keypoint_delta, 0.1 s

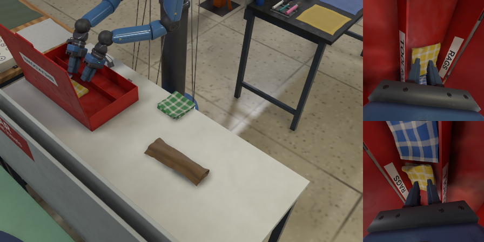R -514 1225 1513, -24 78 -58, 54 61 58, 21. L -436 1220 1448, -48 79 -38, -53 -61 -59, 20. Base. Camera 1305, 2 72 69, 100 -3 0

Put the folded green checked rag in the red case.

R503480503501503502502502503 L501479502501502500507506506 B500500500
